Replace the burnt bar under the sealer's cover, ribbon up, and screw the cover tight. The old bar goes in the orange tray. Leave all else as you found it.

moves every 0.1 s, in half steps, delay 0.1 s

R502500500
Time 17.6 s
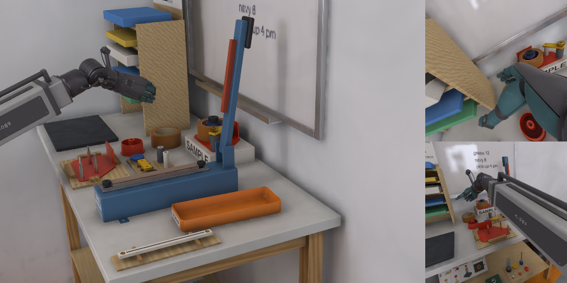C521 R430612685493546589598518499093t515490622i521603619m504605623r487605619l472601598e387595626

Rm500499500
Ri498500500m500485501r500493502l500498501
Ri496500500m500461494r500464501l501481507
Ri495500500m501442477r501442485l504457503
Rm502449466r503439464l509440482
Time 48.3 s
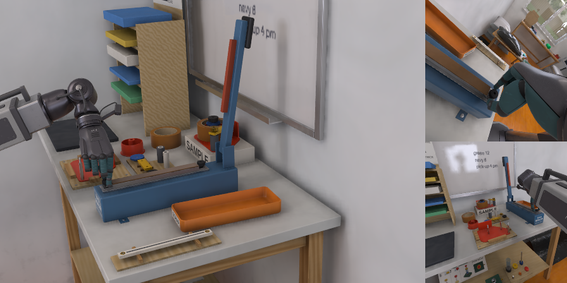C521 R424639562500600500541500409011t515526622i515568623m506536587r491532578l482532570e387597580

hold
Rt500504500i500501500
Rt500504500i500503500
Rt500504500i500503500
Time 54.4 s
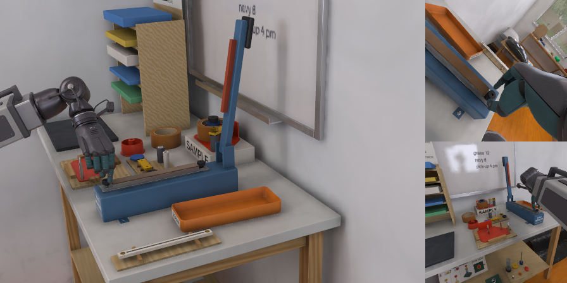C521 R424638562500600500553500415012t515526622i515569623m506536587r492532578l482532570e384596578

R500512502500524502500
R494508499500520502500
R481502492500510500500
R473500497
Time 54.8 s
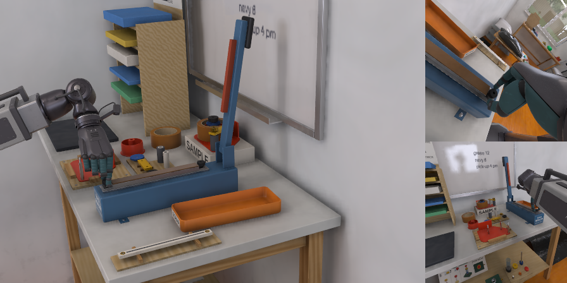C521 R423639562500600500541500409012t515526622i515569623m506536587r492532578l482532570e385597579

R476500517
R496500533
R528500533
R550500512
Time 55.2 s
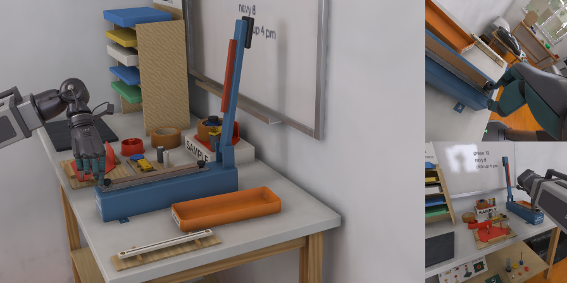C521 R419639565500600500540500408014t515526622i514574623m506536587r492532578l482532570e384597582

R554502477i501491500
R524502451i501489499
R480500452i500496500
R456500485i501500500
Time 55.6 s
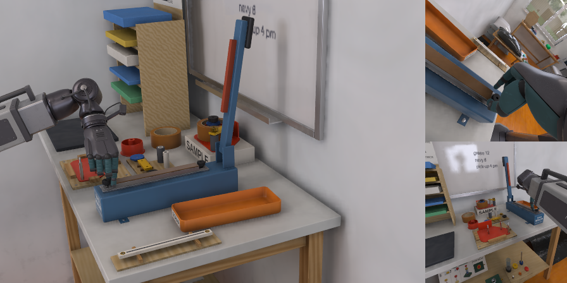C521 R426639560500600500541500409016t518521623i515567623m506536587r492532578l482532570e388596577

R453500530t494508499i500502500
R481500555t497507499
R522500548t500502500
R548500514
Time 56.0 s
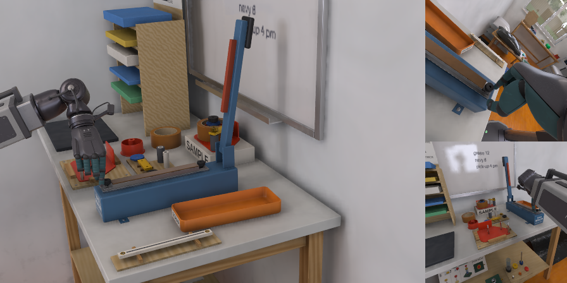C521 R421639565500600499540499408015t514527622i514577623m506536587r492532578l482532570e384597582

R552502477i501491500
R522502453t500499500i501490500
R480500454i500498500
R459500477
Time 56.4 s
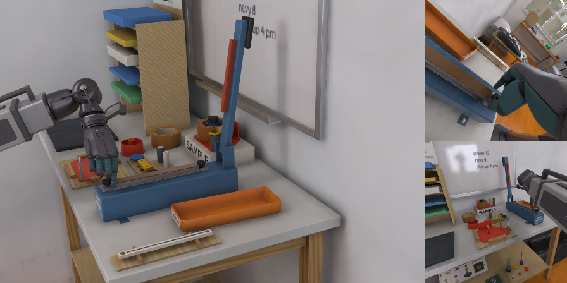C521 R425639559500600500541500409017t520519623i515567623m506536587r492532578l482532570e388596577

R464500504t494507498
R489500524t496508498i500501500
R515502526t499502500
R526502517
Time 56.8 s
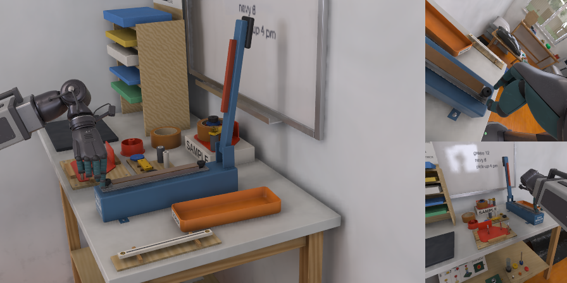C521 R421639561500600500541500409011t514527621i515568623m506536587r492532578l482532570e385597579

R517502510t501499501
hold
Rt501500500
hold
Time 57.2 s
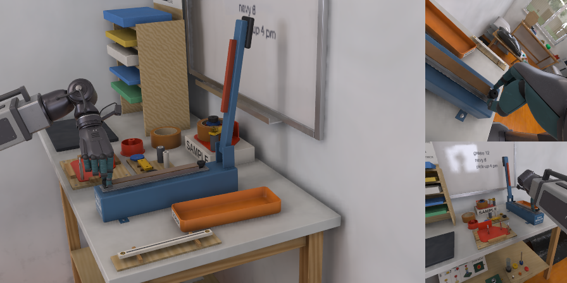C521 R424639562500600500541500409012t515526622i515569623m506536587r492532578l482532570e387597580

Rt500504500i500495500
Rt500506500i501494499
Ri501494499
Rt500505500i500501500
Rt500505500i500504501
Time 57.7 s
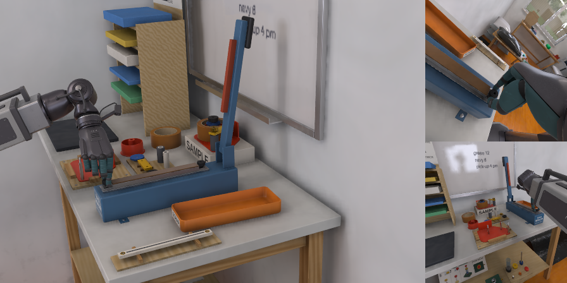C521 R424640562500600500541500409005t515531622i515565622m506536587r492532578l482532570e387597580

Rt500504498i500499500m500500499r500499499
Rt501508497i501493499m500499496r500499496l501500497
R502500500t501511495i501488498m500498496l502499496
Ri501490498m500498496r500499496
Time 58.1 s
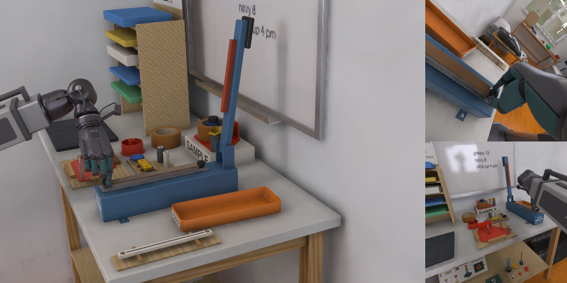C521 R424640562500600500541500409002t515533622i515565623m506535583r492531575l483531567e387597580

Rt501513496i501490498m500498496r500499496l502499496
Rm500498496r500499496l501499496
Rm500499496r500499496l501499496
Rm500499496r500499496l501499496
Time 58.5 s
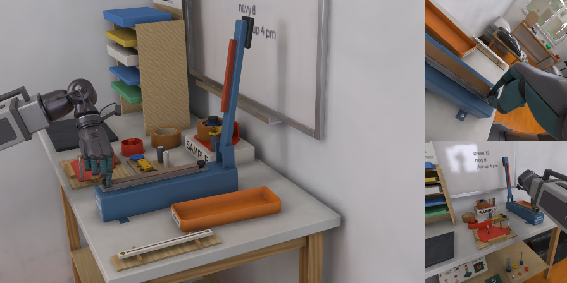C521 R424639562500600500541500409001t515533622i515564623m506533579r492530572l483530563e387597580

Rm500499496r500499496l501500497
Rm500499496r500499496
R502500500500496500500m500499496r500499496l500501498
R502500500500486500500m500499496r500499496
R500498500500484500500
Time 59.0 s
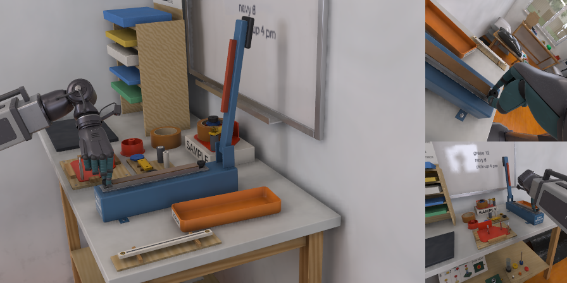C521 R424640562500600500545500411000t515533622i515564622m507532573r492528567l483530558e386597579

R500492500500490500500m500500497r500500497l500501499
R502488502
R500502502500500500500
R500506500r499501498
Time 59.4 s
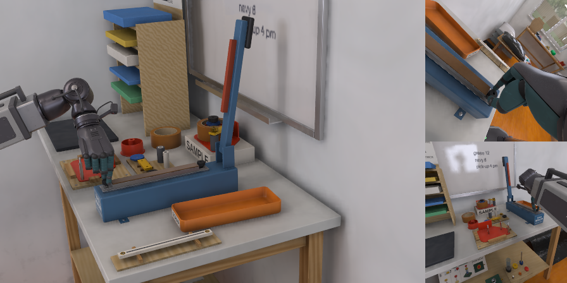C521 R424639562500600500548500413000t516533622i515565623m507532571r492528565l483531557e385597579

hold
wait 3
R502502502500498500500
R502502502500490500500
R502502500500484500500
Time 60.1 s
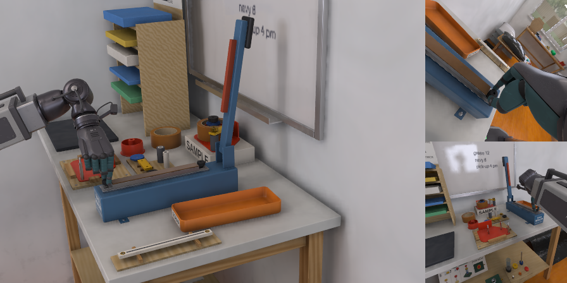C521 R424639563500600500552500415000t516533622i515565623m507532571r492529564l483531557e384597578

R502498500500486500500
R502492500
R502490500t499512496i502489498m500500499
R500490500
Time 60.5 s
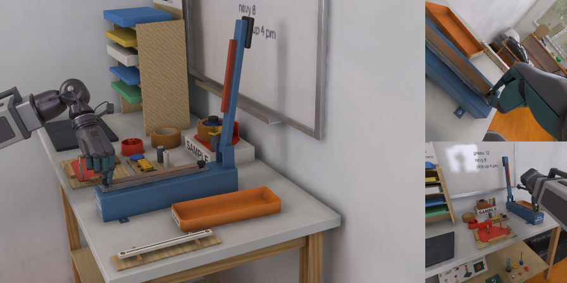C521 R424637562500600500556500417000t516538621i516559622m507532570r492529564l483531557e383596577

R500496500t499508497i501495499
Rt500508498i500497499m500501501l501500502
Rt501509497i500497499
Rt501510497i501495499m500500501r500500499l501500501
hold
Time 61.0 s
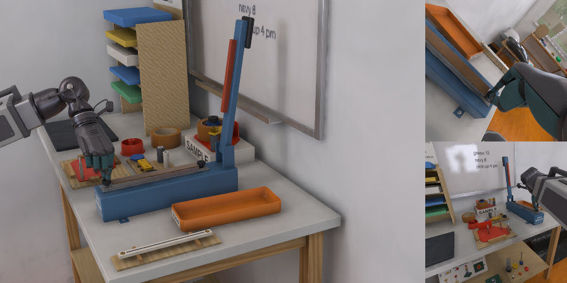C521 R424637563500600500556500417000t515540621i517553620m507533571r492529565l483531557e383595577

Rm500500499r500500498
R502500500l501500500
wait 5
Rt500505497i499502500m500500503r500500501l500500502
Rt500496500i498509502m500501510r500501507l500500505
Rt500488501i498515503m500502510r499502512l500500510
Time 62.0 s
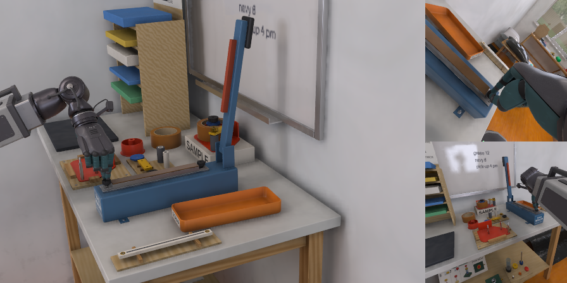C521 R424637563500600500556500417000t515540621i517554620m507533572r492529565l483531557e383595577

Rt500486501i498514502m500502512l500500508
Rt500490501m500503508r499502506
Rm500502506r500501503l500500502
Rl500501505
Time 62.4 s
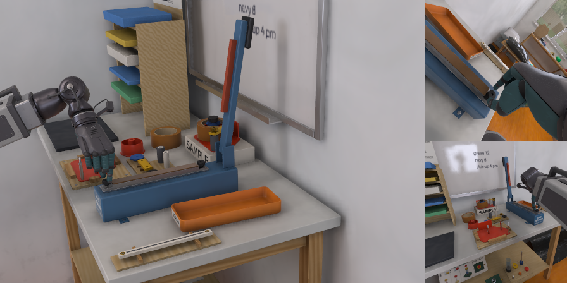C521 R424637562500600500556500417010t515527622i515569623m507536585r491531576l483531566e383595577

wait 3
Rl500501501
hold
hold
R500506502500508500500
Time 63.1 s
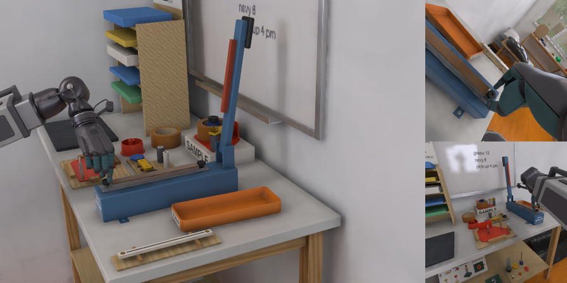C521 R424637562500600500556500417012t515526622i515569623m507536587r491532578l482532570e383595577

R502510502500518500500
R502510502500524500500
R498510500500524502500
R487506494500514502500
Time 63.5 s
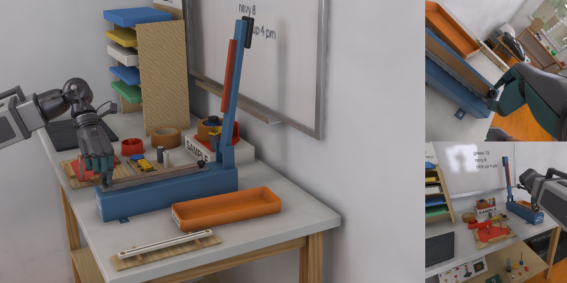C521 R424639562500600500545500411012t515526622i515569623m507536587r491532578l482532570e386597579

R475500493
R473498509
R483500528498500500500
R516500534
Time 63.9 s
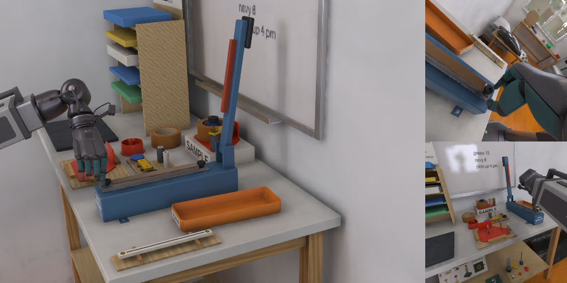C521 R419639563500600500541500409012t515526622i515569623m507536587r491532578l482532570e382597581

R545500523
R555502491i501495500
R539504459i502489500
R498500450i501495500
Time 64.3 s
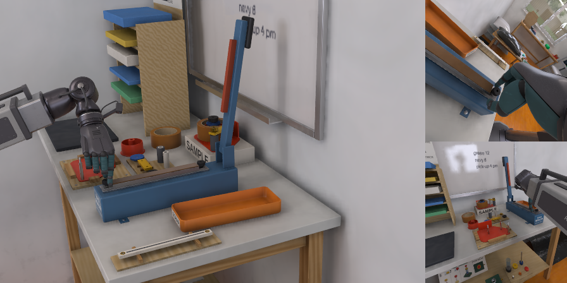C521 R426639563500600500541500409013t515526622i515571623m507536587r491532578l482532570e390597579

R462498468i500499500
R453502512t496505499i500501500
R466500549t494509498
R505500554t498504499
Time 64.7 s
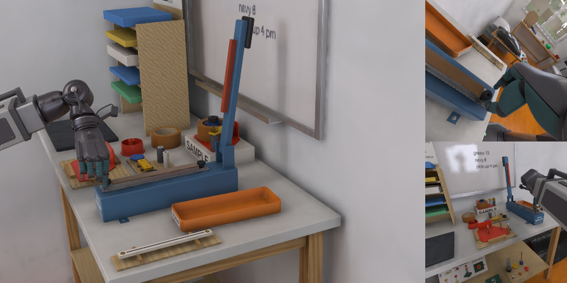C521 R420639561500600500541500409013t515525622i515568623m507536587r491532578l482532570e382597580

R540500531t500501500
R554502493
R537502459t501499500i502490499
R498500450i500494499
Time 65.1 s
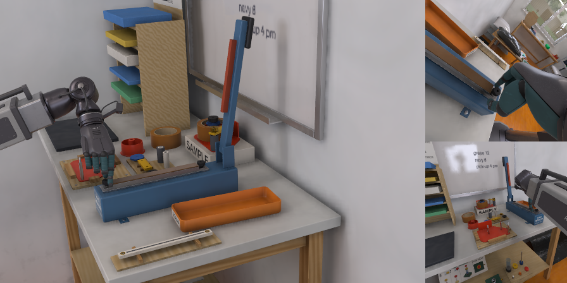C521 R426639564500600500541500409012t515527622i515571623m507536587r491532578l482532570e390597579

R464500466i500499500
R461500495t496505499i500501500
R476500517t494509499
R505502528i500501500
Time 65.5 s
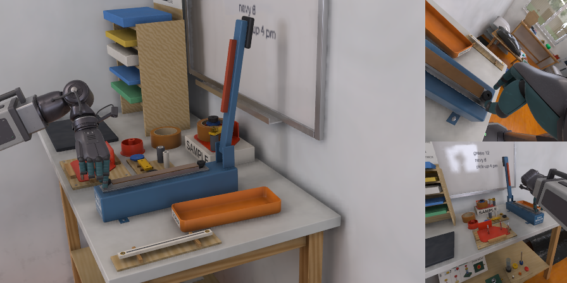C521 R421639560500600500541500409012t515526622i515568623m507536587r491532578l482532570e383597577

R525502521t500501500
R522502511
Rt501499500
hold
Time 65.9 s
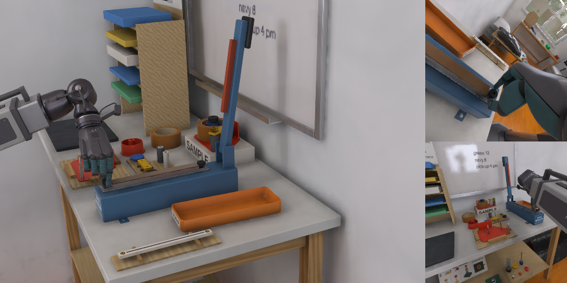C521 R424640562500600500541500409011t515527622i515569623m507536587r491532578l482532570e387597580

hold
Rt500503500i500498500
Rt500505500i500497500
Ri500496500
Rt500504500i500496499
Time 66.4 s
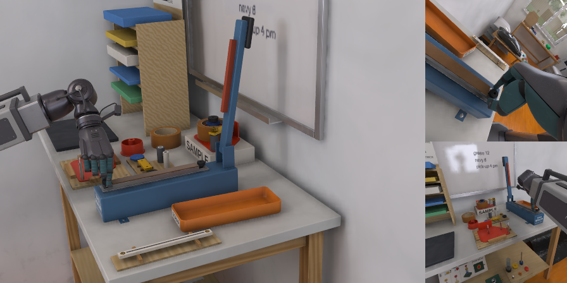C521 R424640562500600500541500409007t515530622i515567623m507536587r491532578l482532570e387597580

Rt500504500i501495499
Rt500499500i500501500
Rt500504499i500497500m500500499r500500499l500500499
Rt501508497i501492499m500498496r500499496l501499497
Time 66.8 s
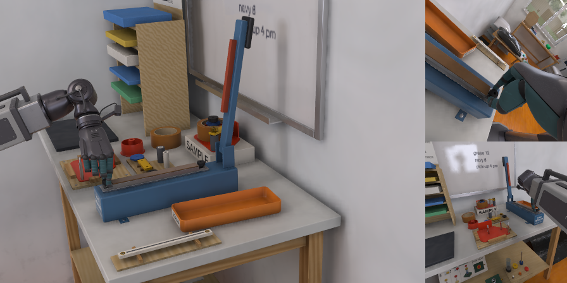C521 R424640562500600500541500409005t515531622i515566623m507536587r491532578l482532570e387597580

Rt501512496i502488498l501499496
Rm500498496r500499496l502499496
Rt501513496i502488497m500498496r500499496l502500496
Rm500498496r500499496l501500496
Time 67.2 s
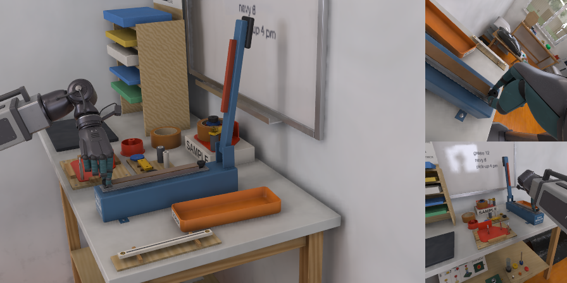C521 R424640562500600500541500409002t515532622i516564622m507534583r492531575l483531566e387597580

Rm500499496r500499496l501499496
Rm500499496r500499496l500499496
Rt501512496m500499496r500499496l501500496
R502500502500496500500m500499496r500499496
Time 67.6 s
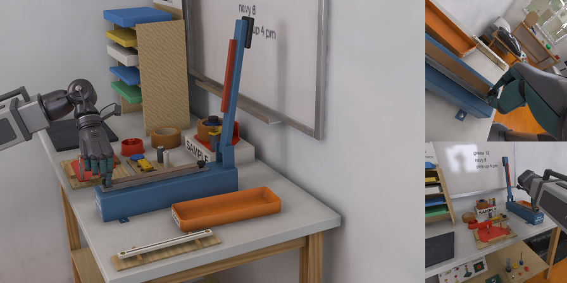C521 R424640562500600500541500409001t515533622i516564622m507533578r492529570l483530560e387597580

R502500502500486500500m500499496r500499496l500500498
R502496502500484500500m500500496r500500496
R502492502
R502488502
